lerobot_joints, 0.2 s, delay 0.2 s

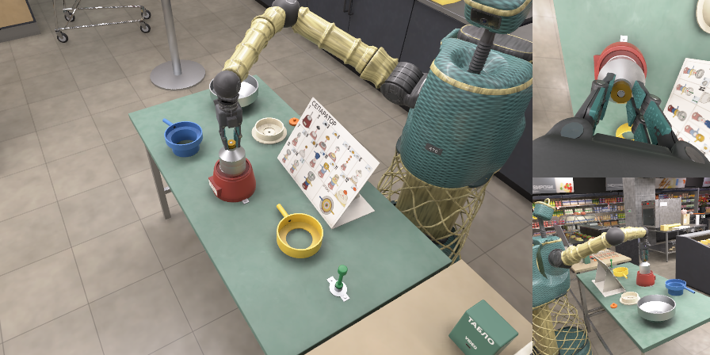R joints 156 67 23 102 -70 -83 -38, 652 -564 234, 1 0 -100, -85 53 -1, 30. Torso joints 542. Base. Camera 1439 264 1192, -54 -45 -71, -65 76 0
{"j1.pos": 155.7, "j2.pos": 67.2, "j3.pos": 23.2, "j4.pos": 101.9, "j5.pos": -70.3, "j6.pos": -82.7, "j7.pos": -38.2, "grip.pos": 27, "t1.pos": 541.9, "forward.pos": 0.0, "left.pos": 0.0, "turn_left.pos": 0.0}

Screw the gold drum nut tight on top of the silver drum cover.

{"j1.pos": 158.2, "j2.pos": 64.4, "j3.pos": 18.2, "j4.pos": 101.7, "j5.pos": -67.5, "j6.pos": -80.1, "j7.pos": 9.2, "grip.pos": 19, "t1.pos": 541.8, "forward.pos": 0.0, "left.pos": 0.0, "turn_left.pos": 0.0}
